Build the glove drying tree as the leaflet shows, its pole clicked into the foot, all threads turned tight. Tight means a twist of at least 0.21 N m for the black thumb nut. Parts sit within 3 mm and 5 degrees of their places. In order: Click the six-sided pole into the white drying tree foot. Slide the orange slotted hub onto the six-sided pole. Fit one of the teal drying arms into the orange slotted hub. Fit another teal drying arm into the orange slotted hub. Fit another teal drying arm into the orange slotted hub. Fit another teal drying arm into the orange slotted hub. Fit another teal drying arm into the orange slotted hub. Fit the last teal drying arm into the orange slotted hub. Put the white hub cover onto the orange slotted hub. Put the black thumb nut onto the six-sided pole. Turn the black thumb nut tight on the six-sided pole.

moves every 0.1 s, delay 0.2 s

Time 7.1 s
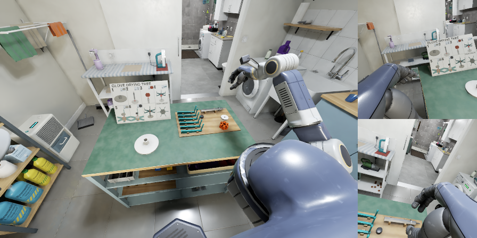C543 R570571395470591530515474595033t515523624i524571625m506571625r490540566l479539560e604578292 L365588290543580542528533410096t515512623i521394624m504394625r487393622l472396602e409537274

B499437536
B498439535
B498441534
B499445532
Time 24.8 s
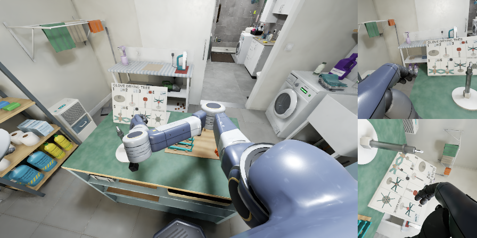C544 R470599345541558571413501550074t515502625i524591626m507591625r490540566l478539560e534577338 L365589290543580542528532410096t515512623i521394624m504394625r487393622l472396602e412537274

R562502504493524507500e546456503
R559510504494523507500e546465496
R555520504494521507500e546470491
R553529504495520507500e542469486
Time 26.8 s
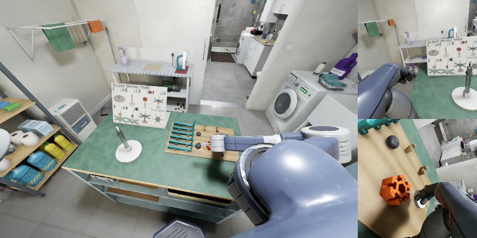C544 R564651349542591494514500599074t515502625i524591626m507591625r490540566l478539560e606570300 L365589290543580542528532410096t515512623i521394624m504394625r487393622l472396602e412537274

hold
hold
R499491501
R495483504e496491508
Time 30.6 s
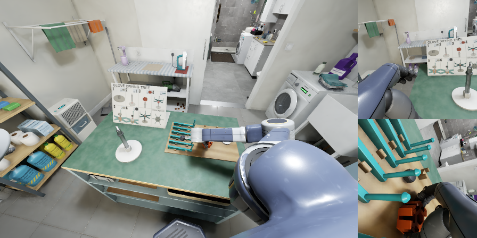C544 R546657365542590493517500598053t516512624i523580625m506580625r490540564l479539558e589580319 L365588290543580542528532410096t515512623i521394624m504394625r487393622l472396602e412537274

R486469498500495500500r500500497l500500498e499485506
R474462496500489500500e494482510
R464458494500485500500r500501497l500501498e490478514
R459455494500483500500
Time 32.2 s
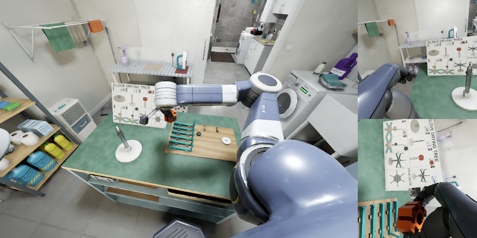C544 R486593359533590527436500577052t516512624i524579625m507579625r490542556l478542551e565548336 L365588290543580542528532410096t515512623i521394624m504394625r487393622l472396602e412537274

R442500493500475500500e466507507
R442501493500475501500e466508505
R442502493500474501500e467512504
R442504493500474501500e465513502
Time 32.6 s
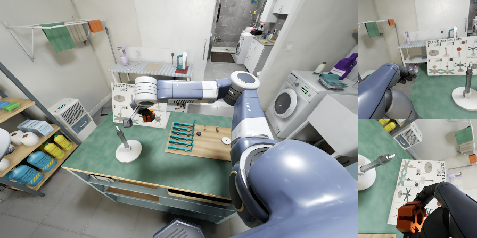C544 R460591356521590537412501548052t516512624i524579625m507579625r490543556l478542551e550549339 L365588290543580542528532410096t515512623i521394624m504394625r487393622l472396602e412537274

R446509494500476501500e465514500
R451515495500479501500e466516498
R463517496500484501500
R480515498501490501500
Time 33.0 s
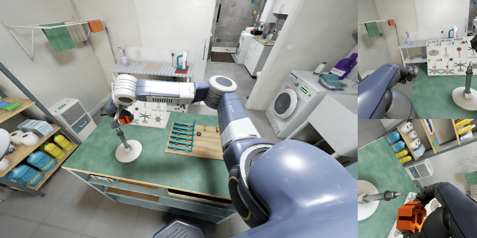C544 R434593353506591542401501512052t516512624i524579625m507579625r490543556l478542551e534553340 L365589289543580542528532410096t515512623i521394624m504394625r487393622l472396602e412537274

R493510499
R500505499500499501500
hold
hold
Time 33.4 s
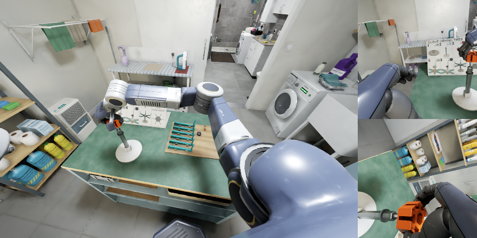C544 R423599352499590543400500496052t516512624i524579625m507579625r490543556l478542551e527557339 L365588289543580542528532410096t515512623i521394624m504394625r487393622l472396602e413537274

hold
hold
hold
R503499500
hold
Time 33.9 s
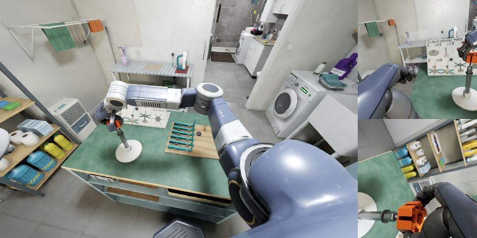C544 R422599352498591542400500495052t516512624i524579625m507579625r490543556l478542551e527558339 L365588289543580542528532410096t515512623i521394624m504394625r487393622l472396602e412537274

hold
hold
R500506499501499500500
R500513499
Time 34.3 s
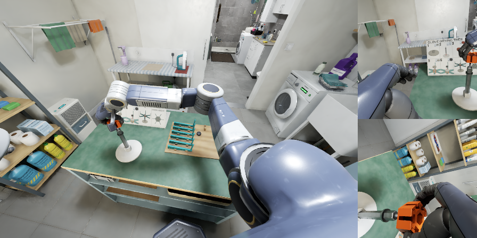C544 R423599352498591542400500495052t516512624i524579625m507579625r490543556l478542551e527558339 L365588289543580542528532410096t515512623i521394624m504394625r487393622l472396602e412537274

R500516498501499500500
R499516497501499500500
R500513498
R501509499501500500500
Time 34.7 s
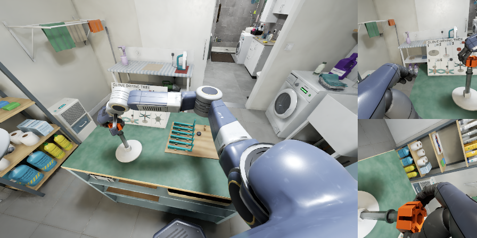C544 R422605352498590543400500494052t516512624i524579625m507579625r490543556l478542551e527561339 L365588289543580542528532410096t515512623i521394624m504394625r487393622l472396602e412537274

R502505499e500499500
R501503499
R501501500
hold
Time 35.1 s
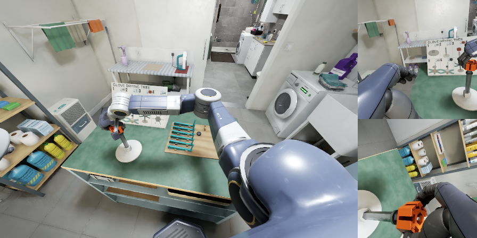C544 R422609352498590544400500494052t516512624i524579625m507579625r490543556l478542551e527563339 L365588289543580542528532410096t515512623i521394624m504394625r487393622l472396602e412537274

hold
hold
R502503499
R502507499
R501510499
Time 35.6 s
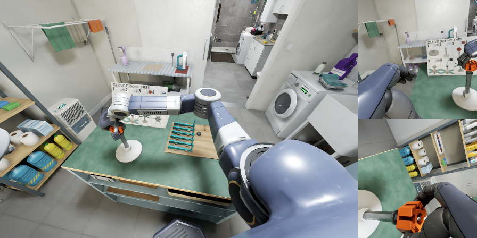C544 R422609352498590544400500494052t516512624i524579625m507579625r490543556l478542551e527563339 L365588289543580542528532410096t515512623i521394624m504394625r487393622l472396602e412537274

R501511499
R502510499
R502508499
R501504499
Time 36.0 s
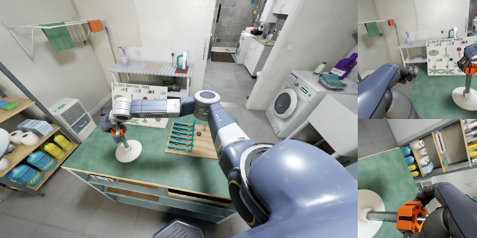C544 R422614352498590544400500494052t516512624i524579625m507579625r490543556l478542551e527565339 L365588289543580542528532410096t515512623i521394624m504394625r487393622l472396602e412537274

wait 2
Rt501509499i499496500m500495499
Rt500499500i500499500m500499500
Rt500499500i500502500m500502500
Rt500498500i500503500m500503500
Rt500497500i500504500m500504500
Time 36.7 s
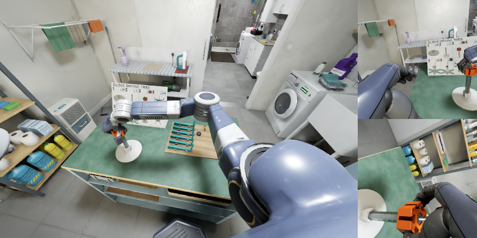C544 R422616352498590544400500494054t516510624i524579625m507579625r490543556l478542551e527566339 L365588290543580542528532410096t515512623i521394624m504394625r487393622l472396602e412537274

Rt500493500i500508500m500509500r500499502l500499501
Rt500492500i500509500m500510500r500498506l501498505
Rt500495500r500499505l500499504
Rr500499503l501498504
Rr500500502l500499504
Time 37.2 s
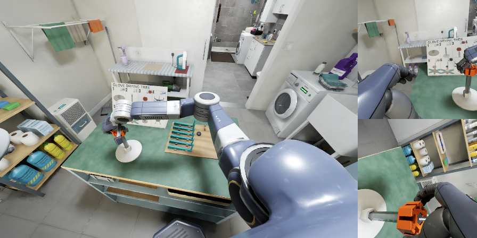C544 R422616352498590544400500494069t515504624i524588625m507588625r490541558l478541552e527567339 L365588289543580542528532410096t515512623i521394624m504394625r487393622l472396602e412537274

Rr500500502l501499504
Rm499500500r500500502
R502495499r500500502
R502489499r500500502l500500501
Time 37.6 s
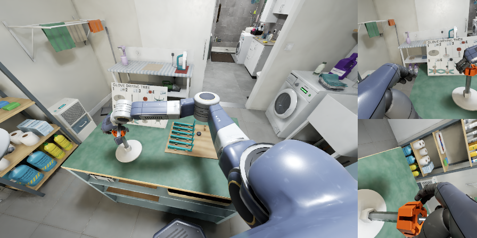C544 R422616352498590544400500494075t515502624i524591625m507592625r490541562l479539558e527567339 L365588289543580542528532410096t515512623i521394624m504394625r487393622l472396602e412537274

R501484500r500500502
R501482500r500500502
R501486499
hold
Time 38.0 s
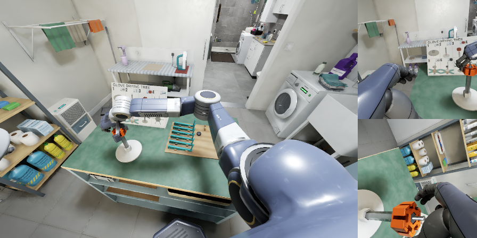C544 R422611352498590544400500494075t515502624i524591625m506592625r490541565l479539559e527565339 L365588289543580542528532410096t515512623i521394624m504394625r487393622l472396602e412537274

hold
hold
R507492500500498500500t500508500i500491500m500492500e504495501
R514484500500494500500t500512500i500487500m500488500e516491503
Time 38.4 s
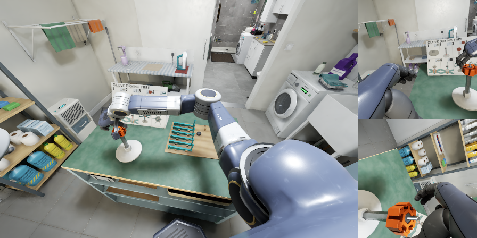C544 R422609352498590544400500494075t515502624i524591625m506592625r490541566l479539559e527563339 L365588289543580542528532410096t515512623i521394624m504394625r487393622l472396602e412537274

R528476500500488501500t500512500i500488500m500488500
R543474500499481500500t500511500i500488500m500488500
R555480502499476500500t499510500i500488500m500488500
R562491502499472501500t499509500i500488500m500488500
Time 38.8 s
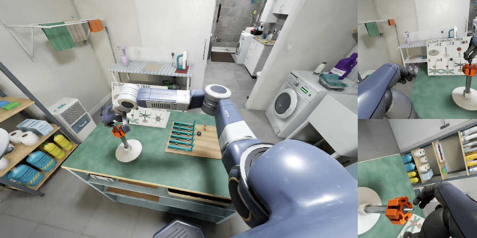C544 R430600352491590544402500481051t516513624i524578625m506580625r490541566l479539559e535560340 L365588289543580542528532410096t515512623i521394624m504394625r487393622l472396602e413537274

R565497502499470501500t500510500i500495500m500495500e554525488
R563502502499471500500t500508500i500496500m500495500
R557514502498473500500t500503499i500497499m500497499
R551527501498475500500t500502500i500498500m500497500
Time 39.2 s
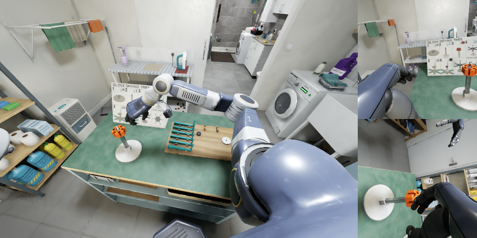C544 R456598353474590536418499442028t515524625i524566625m506568625r490541566l479539559e559569338 L365588289543580542528532410096t515512623i521394624m504394625r487393622l472396602e412537274

R545539501499478499500t500504499i500498500m500498499e518526485
R541549501499481499500t501510498i499496499m500496499r500500498l500501498e514523486
R539553501499482499500t500501500i500499500m500499500r500499500l501500500e510523486
R538553501499482499500i500502501m500501501l500500501e505521488
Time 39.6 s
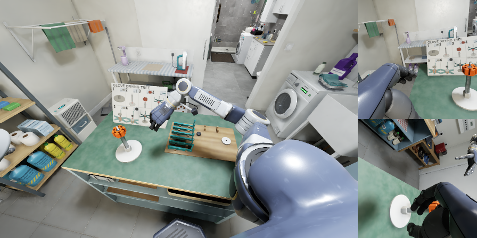C544 R477611353463590523443498418020t515529624i524564625m506564625r490541566l479539559e572581330 L365589290543580542528532410096t515512623i521394624m504394625r487393622l472396602e412537274

R538552501499482499500i500503501r500500501e502516491
R537551501499483499500e500513493
R533549500500484499500e497512495
R528545500500486499500e494510498
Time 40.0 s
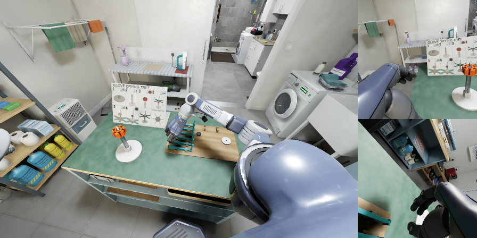C544 R493634354458590511467497406020t515529624i524564626m506564625r490540566l478539560e575590324 L365588290543580542528532410096t515512623i521394624m504394625r487393622l472396602e412537274

R518533500500491499500e493506500
R509520499500496499500
R503508499
hold
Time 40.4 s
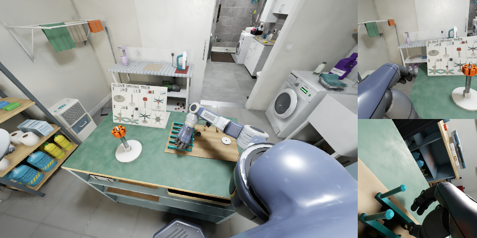C544 R503652354457590504484496401021t515529624i523565625m506565625r490540566l478539560e574595322 L365589290543580542528532410096t515512623i521394624m504394625r487393622l472396602e412537274

hold
R500500499
hold
R500499499e497504500
Re494511496
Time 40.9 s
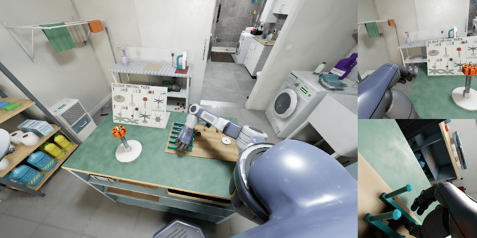C544 R504653354458591504484497401021t515529624i523565625m506565625r490540566l478539560e574595322 L365589290543580542528532410096t515512623i521394624m504394625r487393622l472396602e412537274

Re491516494
Re490517493
Re490515494
hold
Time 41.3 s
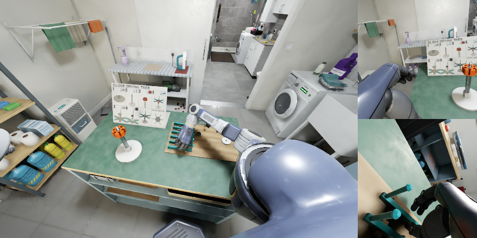C544 R504653354458591504484497401021t515529624i523565625m506565625r490540566l478539560e572600320 L365589290543580542528532410096t515512623i521394624m504394625r487393622l472396602e412537274

hold
hold
R501502499
R501506499
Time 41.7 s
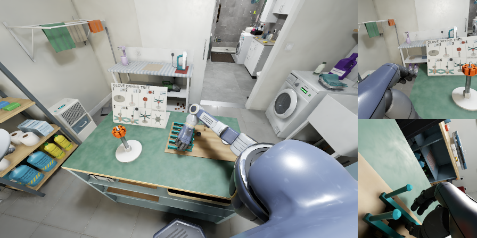C544 R504653354458591503484497401021t515529624i523565625m506565625r490540566l478539560e570603319 L365589290543580542528532410096t515512623i521394624m504394625r487393622l472396602e412537274

R500510498
R500512498
R500510499
R500507499
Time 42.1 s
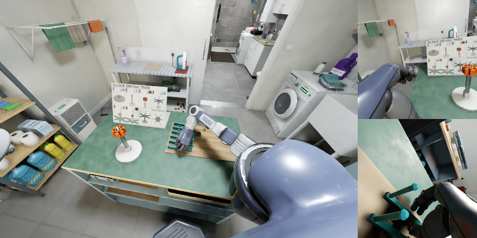C544 R504656354458591503484497401021t515529624i523565625m506565625r490540566l478539560e569604318 L365589290543580542528532410096t515512623i521394624m504394625r487393622l472396602e412537274

hold
hold
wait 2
Ri501501500
R500500499
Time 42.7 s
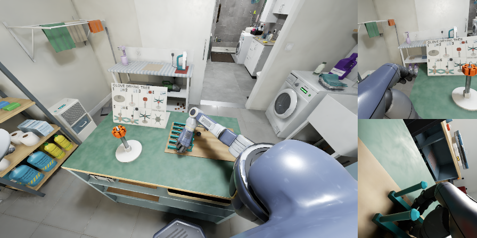C544 R503659354458591504484497401021t515529624i524565625m506565625r490540566l478539560e568605318 L365589290543580542528532410096t515512623i521394624m504394625r487393622l472396602e412537274

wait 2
Rt500504500i500497500m500495500
Rt500505500i500496500
Ri500495500m500494500
Rt500504500i500495500m500494500
Rt500504500i500495500m500495500
Rt500504500i500494500m500499499
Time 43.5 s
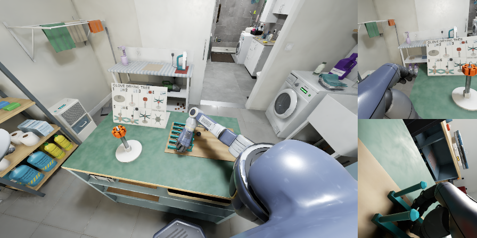C544 R503659354458591503484496401013t515533624i524562625m506560626r490540566l478539560e568605318 L365589290543580542528532410096t515512623i521394624m504394625r487393622l472396602e412537274

R500500500501500500500t500499500i500494500
Ri500494500
Rt500506498i499496498m500496498l501500499
Rt501517495i498492496m500491497r500500498l501500497
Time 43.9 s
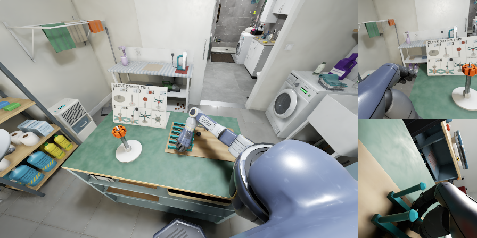C543 R503659354458591504484497401008t515535625i524558626m506558626r490540566l478539560e568605318 L365589290543580542528532410096t515512623i521394624m504394625r487393622l472396602e412537274

Rt502525490i497488494m499488495r500500497
Rt503525489i497487494m499487494
Rt503524490r500500497l501500497
R501496500r500500497
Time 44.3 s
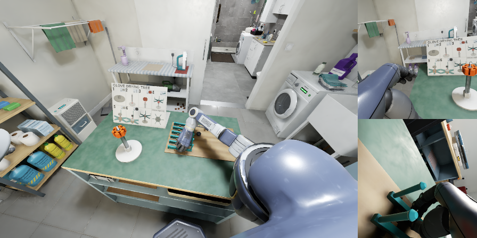C544 R503659354458591504484497401005t515537624i524556626m506557625r490540564l479539558e568605318 L365589290543580542528532410096t515512623i521394624m504394625r487393622l472396602e412537274

R500490500
R498480499500502500500r500500497l500500498
R493471497500505500500
R483462494500510500500t503521492i497489496m500489495r499500497l500500498
